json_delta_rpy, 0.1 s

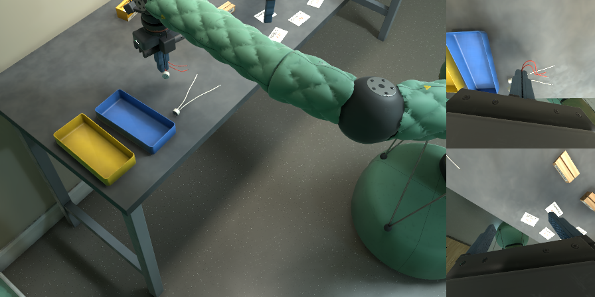R 666 -291 139, 0 0 -100, 0 -100 0, 110. L 951 -147 99, 0 0 -100, -89 -45 0, 1. Camera 978 678 913, -13 -56 -82, -98 19 2

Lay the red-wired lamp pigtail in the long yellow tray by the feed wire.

{"left": {"position": {"x": 7.1, "y": 8.7, "z": 4.0}, "rotation": {"roll": -0.1, "pitch": -0.5, "yaw": 3.5}, "grip": 0.00}}
